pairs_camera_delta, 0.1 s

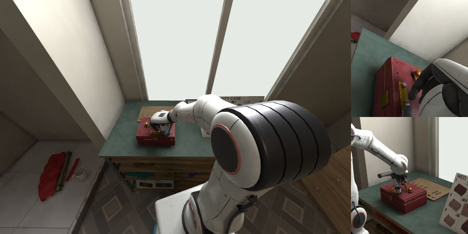R -107 97 784, -6 63 77, -86 -43 28, 4, tips 25 48 155, 25 86 157, 9 63 100, -14 58 90, -31 56 79. Base. Camera 709, 0 -74 -67

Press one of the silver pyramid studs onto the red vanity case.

position x=+0 y=-15 z=-11 rotation rx=+0.0 ry=+0.4 rz=+0.3 grip=-1 thumb thumb_x=+0 thumb_y=+0 thumb_z=+0 index index_x=+0 index_y=-1 index_z=+0 middle middle_x=+0 middle_y=+0 middle_z=+3 ring ring_x=+0 ring_y=-1 ring_z=+4 little little_x=+0 little_y=+0 little_z=+2 | base forward=+0 left=+0 turn_left=+0.0
